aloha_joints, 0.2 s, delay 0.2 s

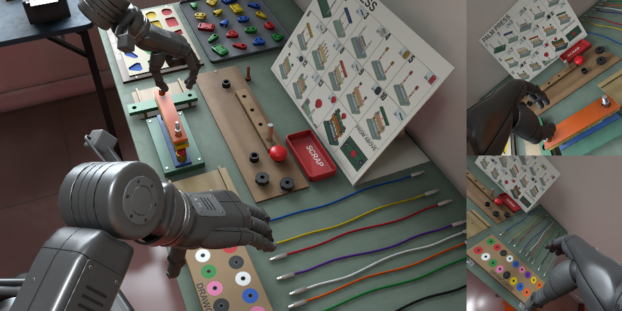R joints 126 73 -94 128 -96 74 -137, 438 -256 246, 0 0 -100, 97 25 0, 96, tips 15 -12 123, 21 106 124, 4 106 125, -13 107 122, -28 104 102. L joints 130 59 -124 130 59 -62 83, 473 214 141, 2 -5 -100, -100 -3 -2, 35, tips 15 -21 124, 24 -71 126, 7 -72 126, -10 -40 65, -21 -39 59. Torso joints 175. Camera 377 -574 784, 18 64 -74, 96 -28 -1
[2.277, 1.022, -2.159, 2.263, 1.028, -1.082, 1.443, 0.37, 0.015, -0.021, 0.124, 0.024, -0.071, 0.126, 0.007, -0.072, 0.126, -0.010, -0.040, 0.065, -0.021, -0.039, 0.059, 2.198, 1.279, -1.637, 2.238, -1.673, 1.297, -2.387, 1.00, 0.015, -0.012, 0.123, 0.021, 0.106, 0.124, 0.004, 0.106, 0.125, -0.013, 0.107, 0.122, -0.028, 0.104, 0.102, 0.175]

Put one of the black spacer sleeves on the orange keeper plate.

[2.176, 1.088, -2.148, 1.927, 1.242, -0.789, 0.802, 0.37, 0.015, -0.022, 0.124, 0.024, -0.071, 0.126, 0.006, -0.072, 0.125, -0.010, -0.040, 0.065, -0.021, -0.040, 0.059, 2.198, 1.279, -1.637, 2.238, -1.673, 1.297, -2.388, 1.00, 0.015, -0.012, 0.123, 0.021, 0.106, 0.124, 0.004, 0.106, 0.125, -0.013, 0.107, 0.122, -0.028, 0.104, 0.102, 0.175]
